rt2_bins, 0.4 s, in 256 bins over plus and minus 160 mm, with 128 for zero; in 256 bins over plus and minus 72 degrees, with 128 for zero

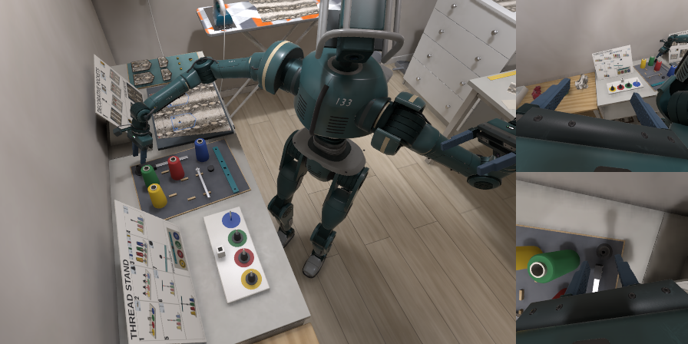R 477 -588 92, 34 -3 -94, -10 -99 -1, 46. L 172 386 550, 78 -54 -33, -63 -68 -38, 110. Base. Camera 830 314 1080, -48 -38 -79, -63 77 1

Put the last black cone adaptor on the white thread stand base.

0 134 125 111 127 128 127 148 128 128 128 128 128 128 0 128 128 128
